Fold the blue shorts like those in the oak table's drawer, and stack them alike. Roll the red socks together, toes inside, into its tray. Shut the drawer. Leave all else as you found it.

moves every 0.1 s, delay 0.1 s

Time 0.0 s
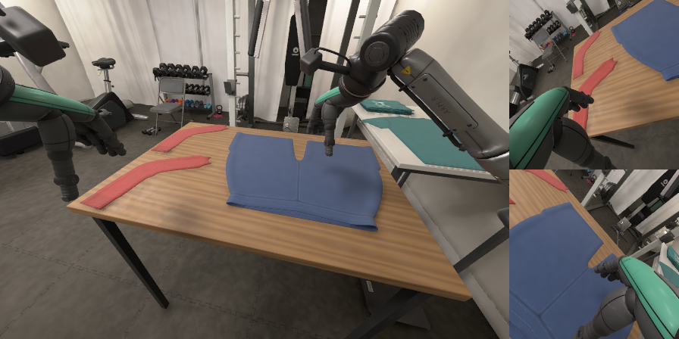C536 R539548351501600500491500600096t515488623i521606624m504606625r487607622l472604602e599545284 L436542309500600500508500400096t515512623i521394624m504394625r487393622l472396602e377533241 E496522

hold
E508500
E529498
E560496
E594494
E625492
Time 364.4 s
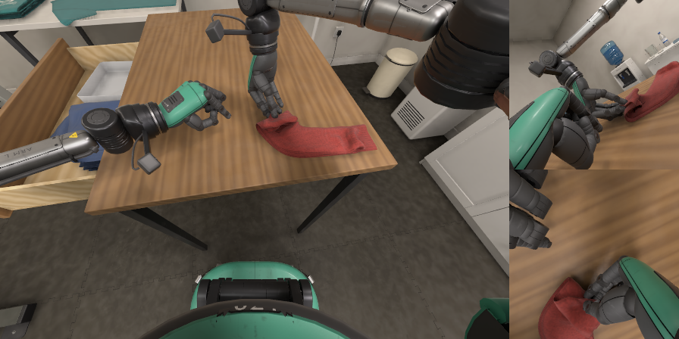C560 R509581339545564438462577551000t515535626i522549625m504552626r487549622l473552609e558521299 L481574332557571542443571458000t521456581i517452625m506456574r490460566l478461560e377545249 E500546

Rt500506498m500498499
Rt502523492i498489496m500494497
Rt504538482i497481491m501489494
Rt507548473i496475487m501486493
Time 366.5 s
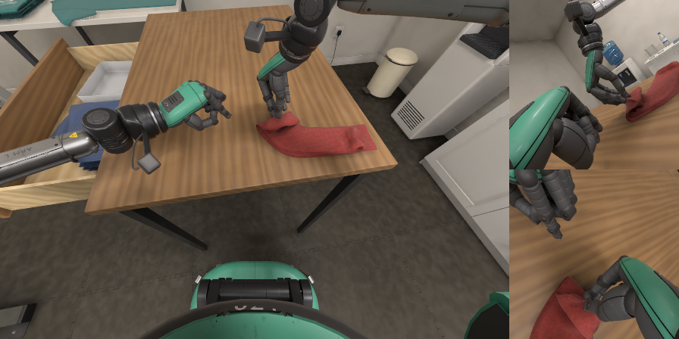C560 R512575336514597482440523576000t515537626i522549625m506552627r487547622l473549610e596516286 L481574332557571542443571458000t521456581i517452625m506456574r490460566l478461560e377545249 E500546

R505497494512498509500
R504497495511498509500e522504483
R503498496509499507500e517503486
R502498497507499505500e513503489
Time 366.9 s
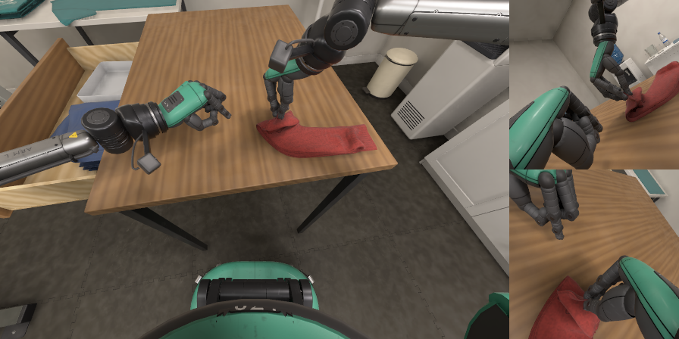C560 R513574334503600496436505577000t515537626i522549625m506552627r487547622l473549610e604517279 L481574332557571542443571458000t521456581i517452625m506456574r490460566l478461560e377545249 E500546

hold
R501500499501500501500
hold
hold
hold
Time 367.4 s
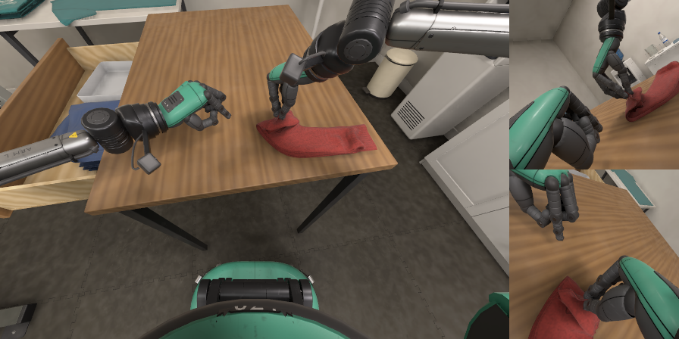C560 R513574334500600500436500577000t515537626i522549625m506552627r487547622l473549610e606518278 L481574332557571542443571458000t521456581i517452625m506456574r490460566l478461560e377545249 E500546

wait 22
R500500498502500502500
R501500496504500503500
R503500494507500505500
R504500493508500507500
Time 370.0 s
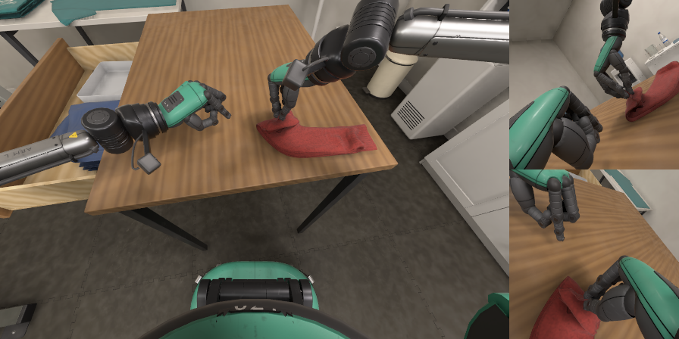C560 R513574333496600505436494576000t515537626i522549625m506552627r487547622l473549610e609519275 L481574332557571542443571458000t521456581i517452625m506456574r490460566l478461560e377545249 E500546

R505501492509500508500
R505501491510500508500
R504501491511500508500
R504502490510500509500
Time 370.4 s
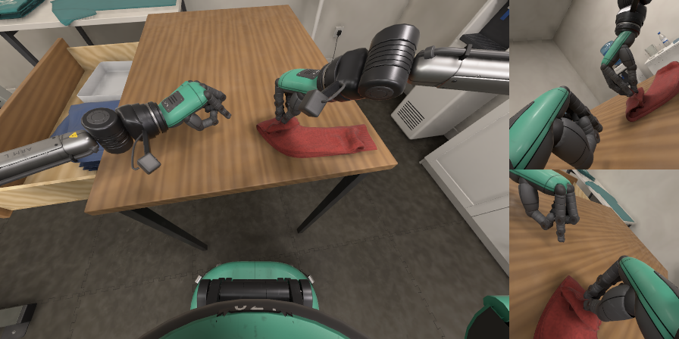C560 R515574330485597519438476574000t515537626i522549625m506552627r487547622l473549610e616524268 L481574332557571542443571458000t521456581i517452625m506456574r490460566l478461560e377545249 E500546

R504503490510500509500
R505503491510500508500
R505504491511500508500
R505506491511500508500
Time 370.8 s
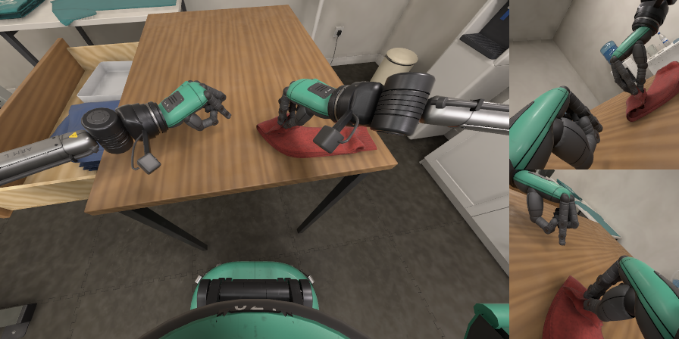C560 R516575327473591532442458570000t515537625i522550625m506553627r487547622l473549610e621530259 L481574332557571542443571458000t521456581i517452625m506456574r490460566l478461560e377545249 E500546

R505508490510500508500
R505508491509500507500
R504507493508500506500
R503505495506500504500
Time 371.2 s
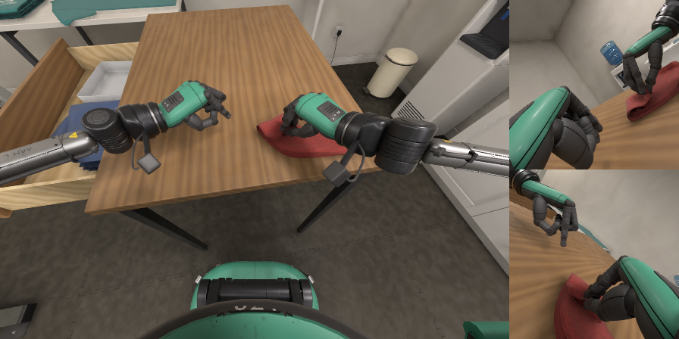C560 R518578323463582544447443563000t515538625i522550626m506552627r487547622l473549610e624536251 L481574332557571542443571458000t521456581i517452625m506456574r490460566l478461560e377545249 E500546

hold
R500500499501500501500
hold
hold
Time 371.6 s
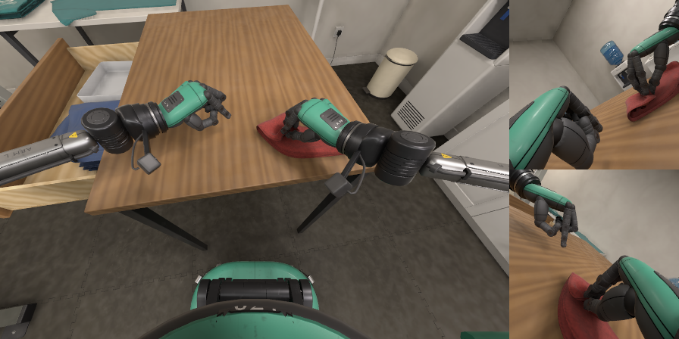C560 R518578323462581545448441562000t515538625i522550626m506553627r487547622l473549610e625537250 L481574332557571542443571458000t521456581i517452625m506456574r490460566l478461560e377545249 E500546

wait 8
R500499500
R500498500t505537480i497481490m499489493r500504500l499503500
Rt502514493i499498497m498502497r500511500l500508500
R500497500t500493499i499514501m498513500r500515500l499516500
Rt500487500i499514500m498513499r500516500l500517500
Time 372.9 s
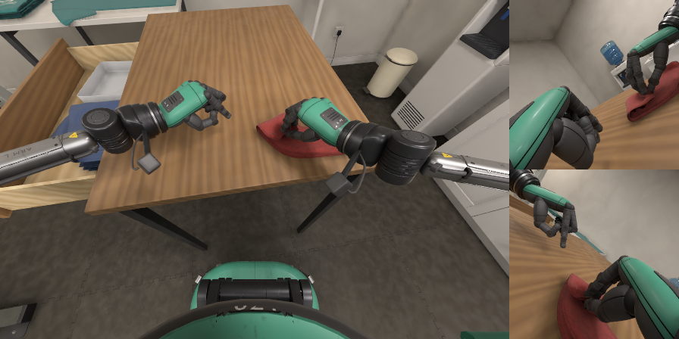C560 R518578323462581545448441562001t515540623i521555625m505557625r487557622l472557610e625536250 L481574332557571542443571458000t521456581i517452625m506456574r490460566l478461560e377545249 E500546

R499497501t500483501i499516500m499512500r500511500l500511500
R499497501t500491500i500507499m500505499l500506500
Rt500498500m500501500
R500497500i500499500
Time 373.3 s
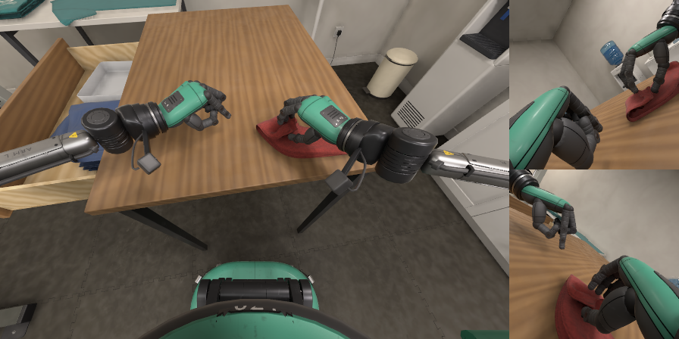C560 R517577323462581545448441562027t515525624i521568625m504568625r487567622l472569610e624536250 L481574332557571542443571458000t521456581i517452625m506456574r490460566l478461560e377545249 E500546

hold
R500498500
hold
hold
R500498498499500499500t500498500i500502500m500502500r500502500l500502500
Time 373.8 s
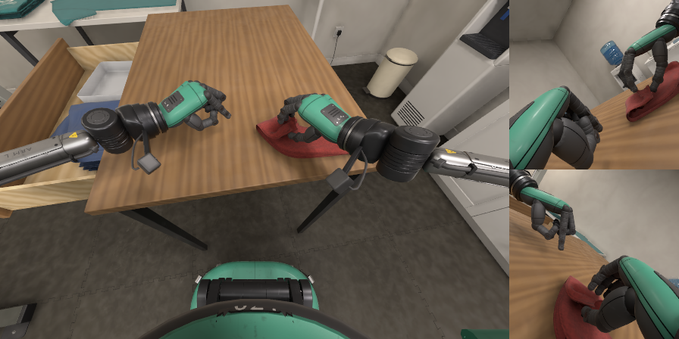C560 R517576323462581545448441562026t515526624i521567625m504567625r487568622l472570610e624536250 L481574332557571542443571458000t521456581i517452625m506456574r490460566l478461560e377545249 E500546

R502497497498500498500
R503495496496501497500
R504493496495501496500
R503491496493501495500
